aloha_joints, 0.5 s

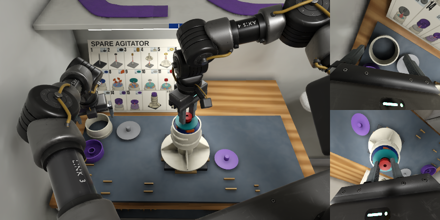R joints 113 0 -107 88 -74 23 157, 516 -13 212, 0 0 -100, -36 93 0, 31. L joints 97 15 -128 51 -52 18 -50, 738 263 86, 26 -2 -97, -9 -100 0, 110. Torso joints 697. Base. Camera 27 221 814, 65 -22 -73, -34 -94 -2
[1.694, 0.259, -2.228, 0.895, -0.905, 0.314, -0.875, 1.00, 1.968, 0.002, -1.872, 1.540, -1.284, 0.406, 2.739, 0.28, 0.697, 0.000, 0.000, 0.000]

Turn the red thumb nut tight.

[1.693, 0.259, -2.228, 0.895, -0.905, 0.314, -0.875, 1.00, 1.965, 0.001, -1.866, 1.534, -1.292, 0.405, 2.771, 0.42, 0.697, 0.000, 0.000, 0.000]
